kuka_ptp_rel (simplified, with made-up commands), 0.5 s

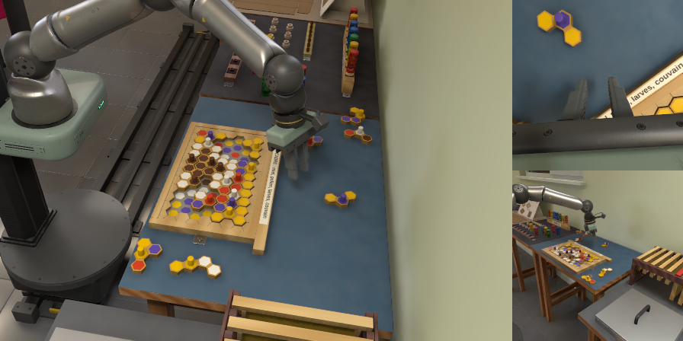R joints -12 56 -53 67 48 61 -4, 721 -183 70, 25 -11 -96, -58 -82 -6, 26. Torso joints 348. Base. Camera 700 -995 779, -7 74 -67, 99 14 6

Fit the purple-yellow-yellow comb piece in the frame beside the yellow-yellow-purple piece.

PTP_REL {A1 8.57, A2 11.56, A3 1.94, A4 -24.29, A5 1.50, A6 -1.74, A7 -2.65}
